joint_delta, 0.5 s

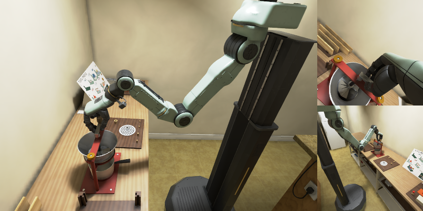R joints -7 29 104 -4 -95 2, 711 81 272, 3 -2 -100, 100 5 3, 12, tips 19 38 148, 30 70 150, 6 68 150, -13 52 67. Torso joints 772. Base. Camera 560 740 809, -15 -83 -53, -99 14 7

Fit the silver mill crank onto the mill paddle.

R500498497501505498488t501529489i498486494m500484492r500500500 B500500500
